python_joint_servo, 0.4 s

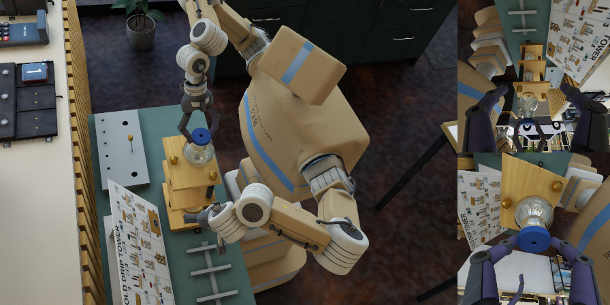R joints 137 9 -90 92 -68 47 2, 311 2 415, -5 34 -94, -99 -15 0, 52, tips 0 -34 146, 0 34 146. L joints 144 46 -118 98 -68 57 -32, 368 234 397, -5 -50 -86, 99 -10 0, 90, tips 0 54 146, 0 -53 147. Torso joints 463. Base. Camera 614 665 1436, -29 -47 -83, -93 35 13
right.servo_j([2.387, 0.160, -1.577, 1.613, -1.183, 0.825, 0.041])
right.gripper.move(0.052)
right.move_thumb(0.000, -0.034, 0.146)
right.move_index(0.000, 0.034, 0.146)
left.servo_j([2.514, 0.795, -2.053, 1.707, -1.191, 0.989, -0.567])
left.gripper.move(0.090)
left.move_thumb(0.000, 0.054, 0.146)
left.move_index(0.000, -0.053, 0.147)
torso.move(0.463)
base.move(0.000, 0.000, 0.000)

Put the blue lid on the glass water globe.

right.servo_j([2.374, 0.167, -1.577, 1.629, -1.178, 0.809, 0.045])
right.gripper.move(0.037)
right.move_thumb(0.000, -0.016, 0.142)
right.move_index(0.000, 0.009, 0.140)
left.move_index(0.000, -0.054, 0.146)
